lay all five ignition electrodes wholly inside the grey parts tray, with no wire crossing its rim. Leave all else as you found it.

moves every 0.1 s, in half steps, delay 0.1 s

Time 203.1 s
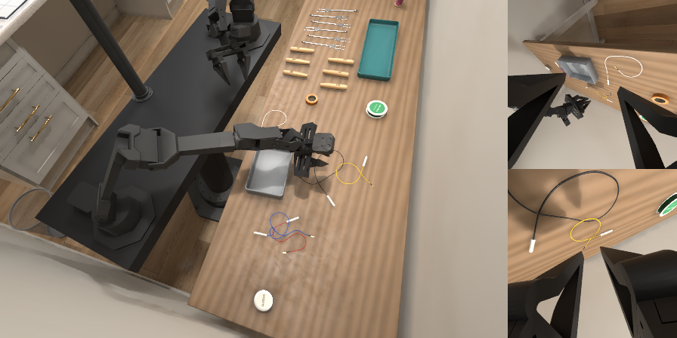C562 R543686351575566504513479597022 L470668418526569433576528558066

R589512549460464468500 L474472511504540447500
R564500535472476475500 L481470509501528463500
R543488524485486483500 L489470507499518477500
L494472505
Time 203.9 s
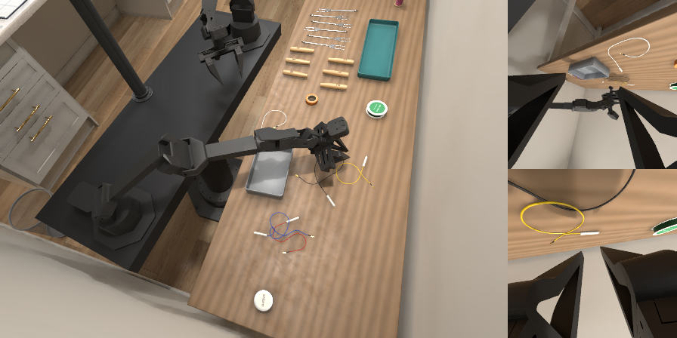C562 R555691357582557505494499600022 L466667420530566431591503542066

hold
R510484503
R518502502
R524516503500500492500
R526526504
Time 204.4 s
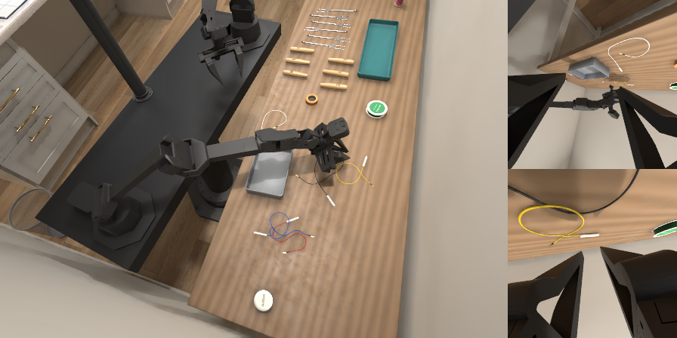C562 R556694358582557505494499600022 L466667420530566431591503542066

R523524501
R519518500500500492500
R515510498
R511500499
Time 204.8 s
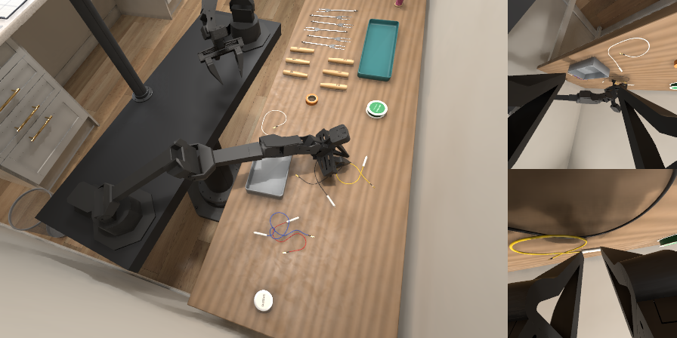C562 R558702358582557505494500600022 L466667420530566431591503542066

R509492499
R507486498502500494500
hold
R503488497
